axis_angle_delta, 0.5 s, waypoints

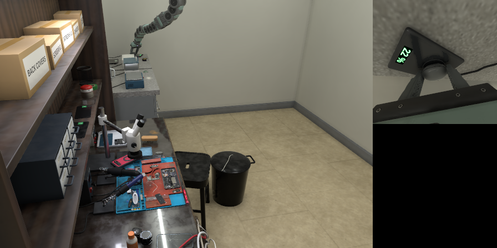R 715 -493 142, 43 -36 -83, 63 77 0, 57. Base. Camera -433 2549 856, 16 -88 -44, -98 -18 0

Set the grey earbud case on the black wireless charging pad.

position: 0.0 0.0 0.0; rotation: 0.31 -0.46 -0.83 0.2; gripper: 7.6
base: 0.0 0.0 0.0
